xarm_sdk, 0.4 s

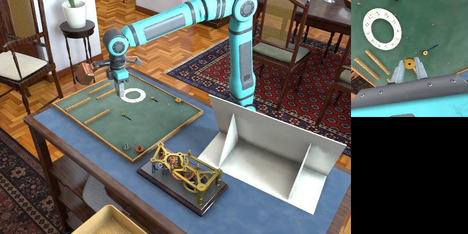R 624 -342 93, 0 0 -100, 43 90 0, 27. Base. Camera 1415 454 820, -66 -43 -61, -56 83 3
arm.set_servo_cartesian([624.4, -342.0, 93.5, -179.9, 0.3, 154.6])
arm.set_gripper_position(208)
base.move(0.0, 0.0, 0.0)

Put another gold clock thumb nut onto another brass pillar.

arm.set_servo_cartesian([651.1, -268.0, 106.2, -180.2, 0.4, 175.0])
arm.set_gripper_position(134)
base.move(0.0, 0.1, 0.0)
